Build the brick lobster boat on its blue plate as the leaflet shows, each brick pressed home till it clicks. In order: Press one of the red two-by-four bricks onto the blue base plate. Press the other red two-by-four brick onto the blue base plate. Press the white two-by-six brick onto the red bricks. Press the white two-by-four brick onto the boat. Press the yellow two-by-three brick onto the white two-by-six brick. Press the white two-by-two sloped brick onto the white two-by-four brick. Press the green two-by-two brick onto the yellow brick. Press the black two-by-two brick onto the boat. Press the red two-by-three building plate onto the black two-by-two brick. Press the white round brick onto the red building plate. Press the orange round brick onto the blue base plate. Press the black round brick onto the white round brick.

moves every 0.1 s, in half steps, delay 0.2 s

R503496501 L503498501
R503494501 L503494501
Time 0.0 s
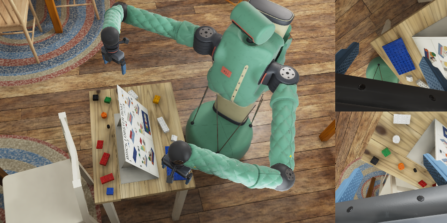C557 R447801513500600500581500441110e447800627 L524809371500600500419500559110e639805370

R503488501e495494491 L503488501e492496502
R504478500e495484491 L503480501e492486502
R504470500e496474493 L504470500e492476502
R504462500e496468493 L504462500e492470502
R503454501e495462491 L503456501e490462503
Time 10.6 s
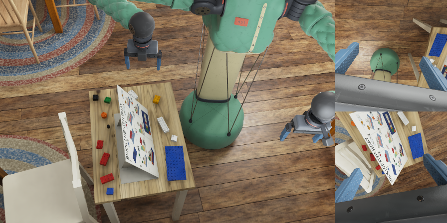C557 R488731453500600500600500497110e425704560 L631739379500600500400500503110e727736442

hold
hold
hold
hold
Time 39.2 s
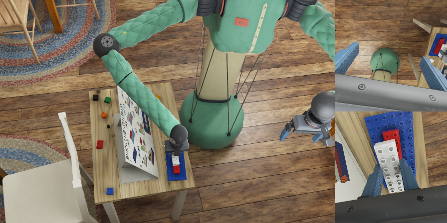C557 R528850408500600501600500509030e449740492 L630739378500600500400500503110e727735442

R504518486
R502512499
R501506502
R501502502
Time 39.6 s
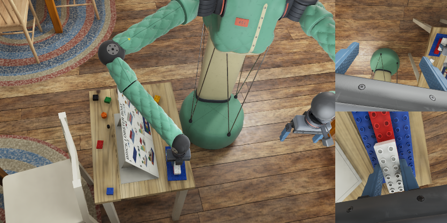C557 R529855403500600500600500507030e452743488 L630739379500600500400500503110e727735442

R501502502
hold
R504500503
hold
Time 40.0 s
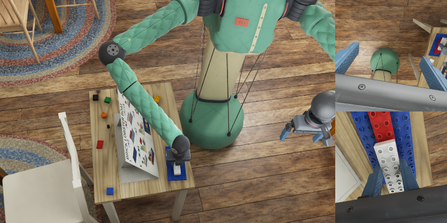C557 R529856403500600500600500507030e452743487 L631739379500600500400500503110e727735442

hold
hold
R501496502
hold
R499496503
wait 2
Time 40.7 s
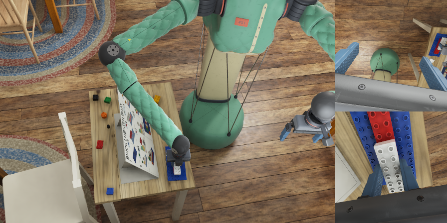C557 R529856403500600500600500507030e452743487 L631739379500600500400500503110e727735442

hold
R503498501
R504502500
R503504501
R501504502
R501508502
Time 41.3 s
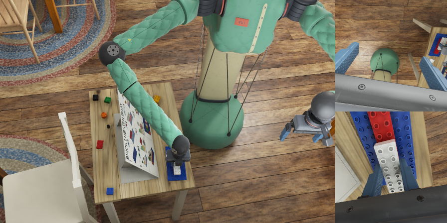C557 R529857403500600500600500507030e453744487 L631739379500600500400500503110e727735442

R502514504
R502520504
R502526504
R502528504
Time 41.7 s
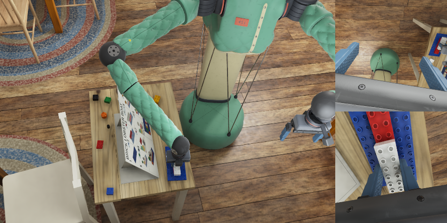C557 R529858403500600500600500507030e453744487 L631739379500600500400500503110e727735442

hold
hold
hold
R502510504
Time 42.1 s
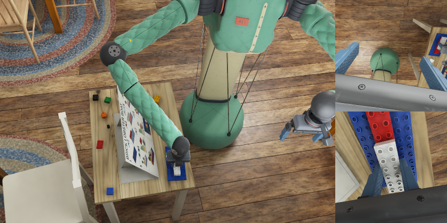C557 R529859403500600500600500507030e453745486 L630739379500600500400500503110e727735442

R502500504502500499513
R502498504
hold
hold
R502490504
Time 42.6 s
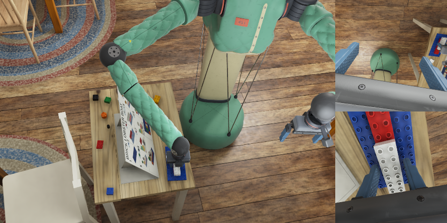C557 R529859403500600501600500507043e453745487 L630739378500600500400500503110e727735442

R502480504
R500468504500502500500
R493456520500512500500e494484506
R484452543500524500510
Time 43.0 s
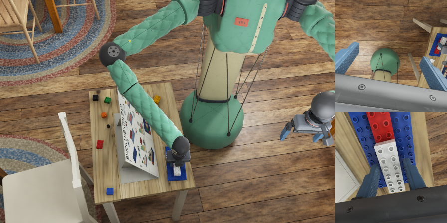C557 R529858403500600500600500507043e453744487 L631739379500600500400500503110e727735442

R474454578498538501500
R467468607500550500500
R464478619500560500500
R470486621501564502500e454498579
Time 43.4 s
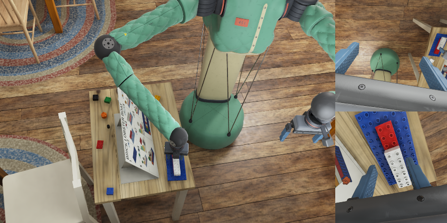C557 R525849412500600500599500490053e446740496 L630739378500600500400500503110e727735442

R472492617503564501500e461500575
R474494612502564499500e465502578
R473496610500564500500
R473496606500564500500
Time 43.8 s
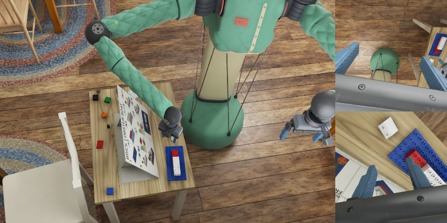C557 R518846440500600500581500442053e432739522 L631739379500600500400500503110e727735442

R473500606502564499500
R468500606502566499500
R465500603500566500500
R462502602501566502500
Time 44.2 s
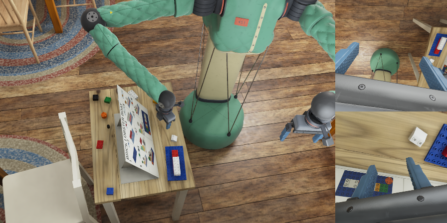C557 R512845462500600500546500411053e425740543 L630739379500600500400500503110e727735442

R460504599501564502500
R455506597500562500500
R447506595500562500500
R438508595500564500500e503484619
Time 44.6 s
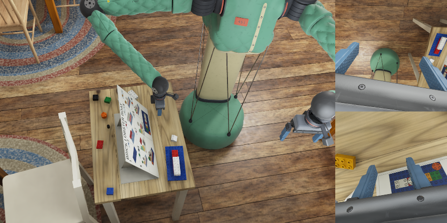C557 R504846481500600500505500400053e422739562 L630739379500600500400500503110e727735442

R427512592500566500500e509486627
R418514588500564500500e516486626 Le486502496
R414514576502556499500e518484606
R413518563502552499500e519486585
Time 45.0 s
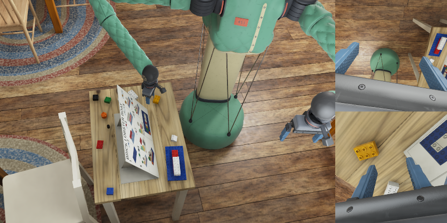C557 R491849501500600500458500409053e423735590 L630739379500600500400500503110e727736442

R424522541501540502500e512494552
R442520522499528503500e507500526
R465520512500518500500
R485516506
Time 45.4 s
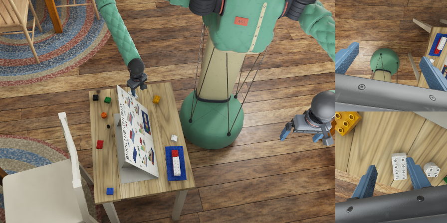C557 R473853514500600500428500431053e427732611 L631739379500600500400500503110e727736442

R496508502501502502500
hold
hold
hold
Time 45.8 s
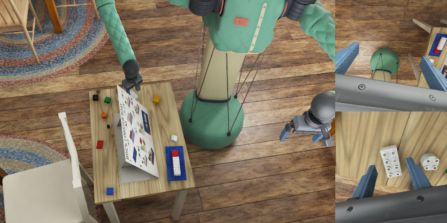C557 R468857515500600501422501437053e428732613 L630739378500600500400500503110e727736442

R502510504500502500500
R501524506
R500532504
R501530502498500501460
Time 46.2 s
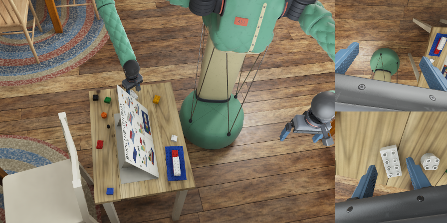C557 R468858515500600501422500438053e427732612 L631739379500600500400500503110e727736442

R504520503498500501460
R502506504500500500460
R501498502500500500460
R501496502500500500469
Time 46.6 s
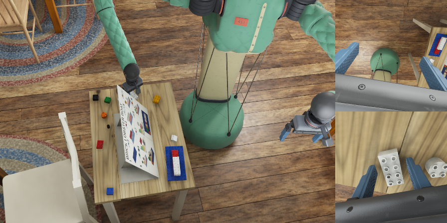C557 R468865516500600500422500438039e426732607 L630739378500600500400500503110e727736442

hold
hold
hold
hold
R503482501
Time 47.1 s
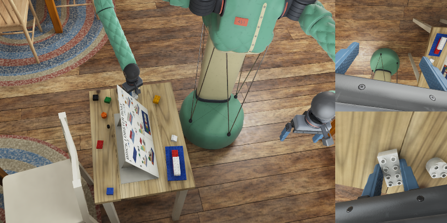C557 R468865516500600501422500438030e426732607 L631739379500600500400500503110e727736442

R508466498500502500500e500504509
R533452485500506500500e500510496
R562448467500510500500
R580450438500514500500
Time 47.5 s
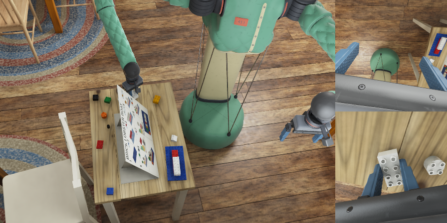C557 R469860515500600501421500439030e427732609 L630739379500600500400500503110e727736442

R587456417500516500500
R587462401500520500500
R580468396500522500500
R573472390500522500500
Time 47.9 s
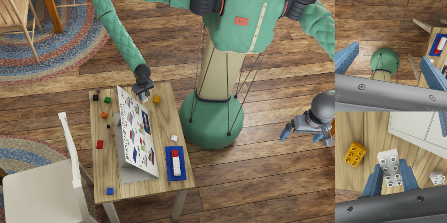C557 R488850497500600500414500449030e423736588 L631739378500600500400500503110e727736442

R568472386498520501500
R564476386498520501500e513504339
R562480383497522499500
R559482377499522498500
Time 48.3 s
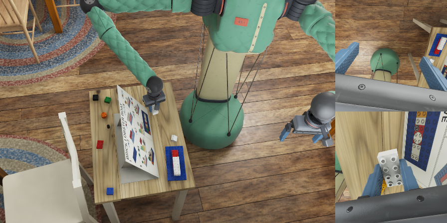C557 R500846476500600501408500462030e422738564 L630739378500600500400500503110e727735442

R560488379500522500500
R560492379498522501500e547500352
R561496381498520501500e555500357
R558500389498518501500e556506372
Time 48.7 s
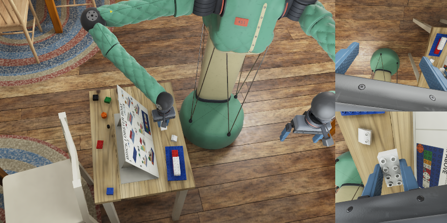C557 R513843450500600501403500478030e427738534 L631739378500600500400500503110e727735442

R555506404500516500500e557512387
R546514425497512499500e553514408
R533522448497508499500
R519524472
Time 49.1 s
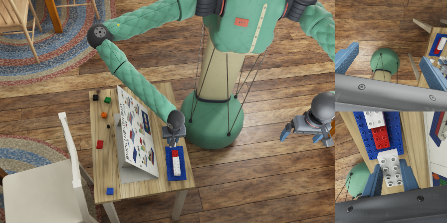C557 R524844427500600501400500490030e438738508 L631739378500600500400500503110e727735442

R509518488500502500500
R502512499
R501506502
R502502504
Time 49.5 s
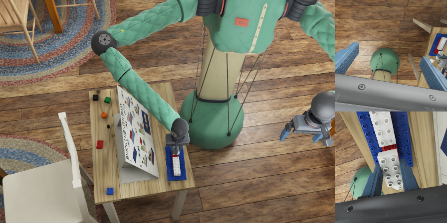C557 R528850421500600501400500493030e443741500 L630739379500600500400500503110e727735442

R504502503
hold
R501498502
hold
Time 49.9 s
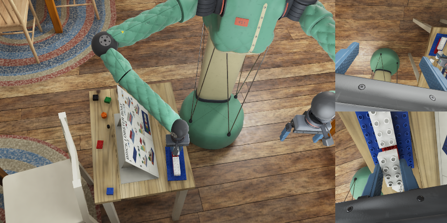C557 R528851421500600500400500493030e444742499 L631739379500600500400500503110e727735442

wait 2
R501506502
R500516500498502501500
R502522499
R502520499
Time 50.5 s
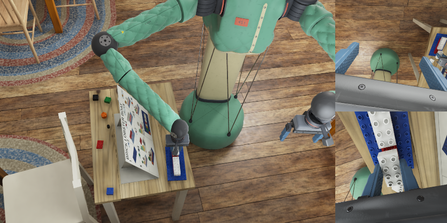C557 R528852421500600500400500493030e444742499 L631739379500600500400500503110e727735442

R502514499
R502508499
R501502502
R502502504
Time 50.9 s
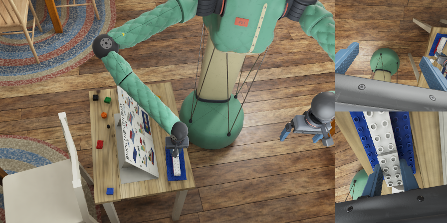C557 R528857420500600500400500494030e445744498 L630739378500600500400500503110e727735442

R502504504
R503508501
R503514501
R501518502
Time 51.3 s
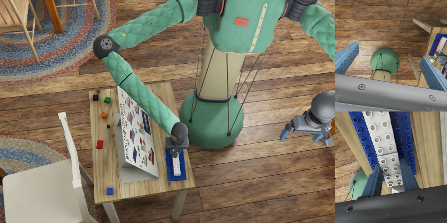C557 R528858420500600500400500494030e445745498 L631739379500600500400500503110e727735442

hold
hold
hold
hold
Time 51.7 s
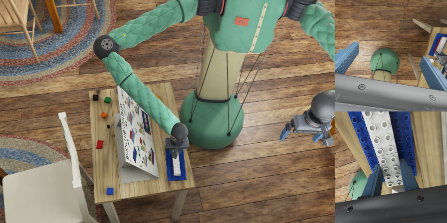C557 R528858420500600500400500494030e445745497 L631739379500600500400500503110e727735442

R501506502
R501500502500500500513
R501498502
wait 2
R505492504
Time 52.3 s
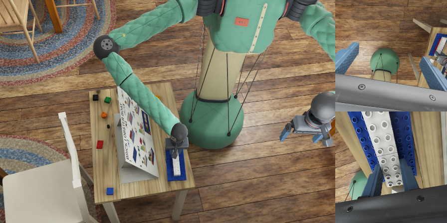C557 R527859420500600500400500494043e445745498 L630739378500600500400500503110e727735442

R505480504e509492486
R501466506
R496454518500502500500
R488450541500506500510
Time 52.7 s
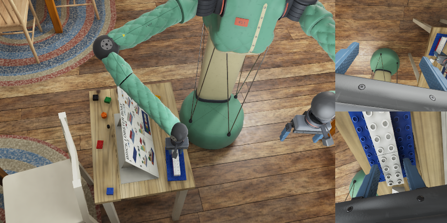C557 R528856420500600500400500494043e444743498 L631739379500600500400500503110e727735442

R479456575500508500500
R471468606500510500500e457488576
R467484625500514500500
R466490630501516502500
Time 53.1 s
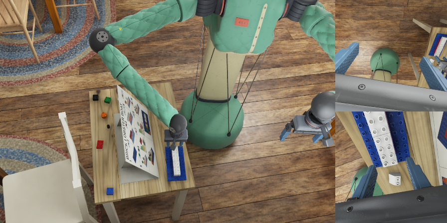C557 R525848429500600500400500497053e439741507 L630739378500600500400500503110e727735442

R465498628503516501500
R465502628502516499500
R466506627500516500500e472500604
R466508627500516500500e477496605
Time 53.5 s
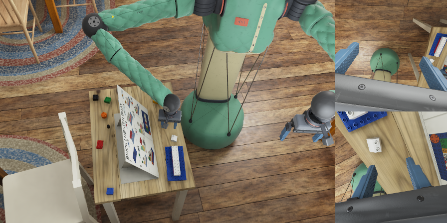C557 R518846455500600500400500508053e429740530 L631739379500600500400500503110e727735442

R466510627502516499500
R466514630502516499500
R467518620501514502500
R473520606501512502500
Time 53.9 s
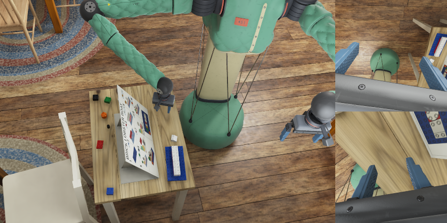C557 R509849486501600500402501522053e422739564 L630739379500600500400500503110e727736442

R479522584502510499500
R482522564500508500500
R490520537
R498516517
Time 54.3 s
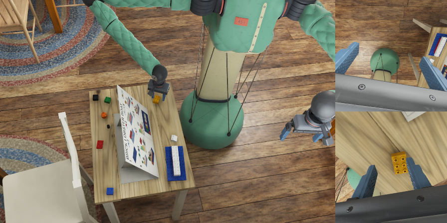C557 R504853505500600500404500529053e422737579 L631739379500600500400500503110e727736442

R500510504
hold
hold
hold
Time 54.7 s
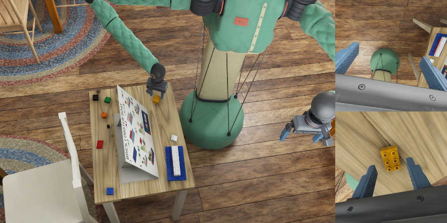C557 R502857509500600500405500531053e422737582 L630739378500600500400500503110e727736442

R504510503
R504524503500498500500
R501532502
R501530502500500500460
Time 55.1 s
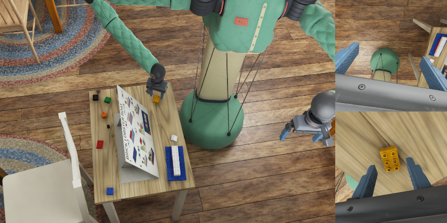C557 R502858510500600500405500531053e422737581 L631739379500600500400500503110e727736442

R504520503500500500460
R502506504500500500460
R501500502500500500460
R501498502500500500469
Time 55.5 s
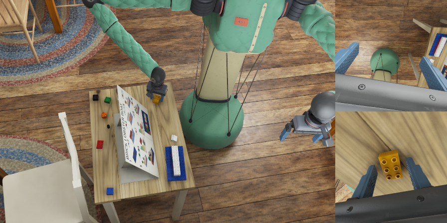C557 R502864510500600500405500530050e422738576 L630739378500600500400500503110e727736442

hold
hold
hold
hold
hold
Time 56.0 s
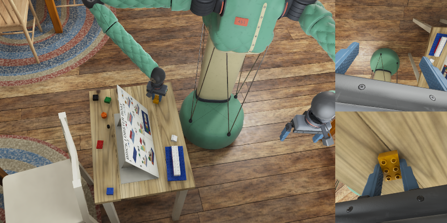C557 R502865510500600500405500530030e422738576 L631739379500600500400500503110e727736442

hold
hold
R504498503
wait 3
R501484502
R503468496
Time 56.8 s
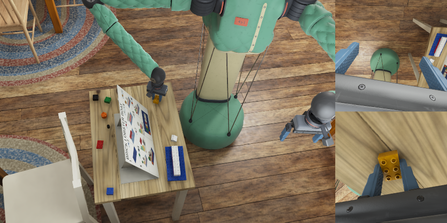C557 R503865510500600500405500530030e422738576 L630739379500600500400500503110e727736442

R510454467500498500500
R518450436500494500500
R527454403501490502500
R533462380500488500500
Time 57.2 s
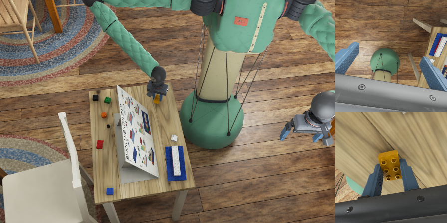C557 R504858505501600500404501529030e422738577 L631739379500600500400500503110e727736442

R533470371500488500500
R533474371498488501500e519508367
R533478371498488501500e527508365
R534480370498486501500e532508369
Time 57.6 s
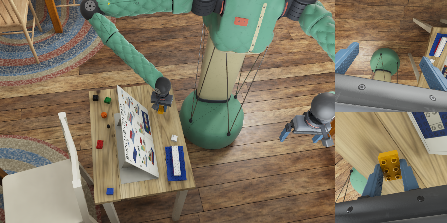C557 R510851476500600501402500520030e424741550 L630739378500600500400500503110e727736442

R535484372500486500500e536508374
R534484368498486501500e544504374
R533488367498486501500e548506379
R535490367497486499500e553504383
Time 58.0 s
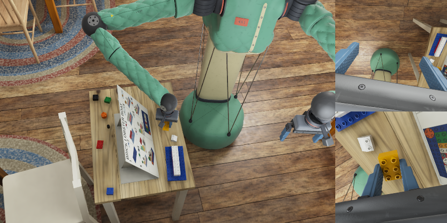C557 R516848451500600501401500511030e428742531 L631739379500600500400500503110e727735442

R534490368497488499500e559506386
R533492371498488501500e562506392
R532498378500488500500e567512396
R529500389498490501500e567514405
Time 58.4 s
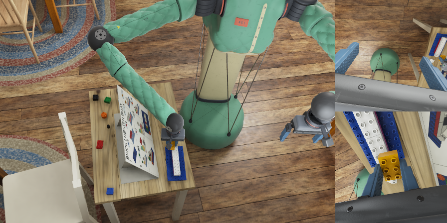C557 R523846422500600500400500501030e438742508 L631739378500600500400500503110e727735442

R524502410498494501500
R519506430498496501500
R510512460498496501500
R506514486
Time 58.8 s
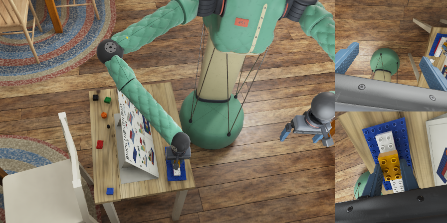C557 R529847400500600501400500495030e450743490 L631739378500600500400500503110e727735442

R503510496
R502504499
R501502502
R501502502
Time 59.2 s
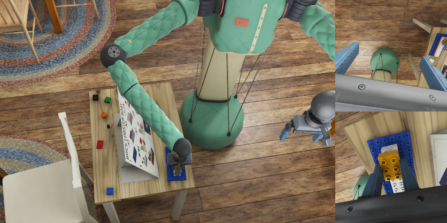C557 R530850396500600500400500493030e454745486 L630739379500600500400500503110e727735442

R501502502
hold
hold
hold
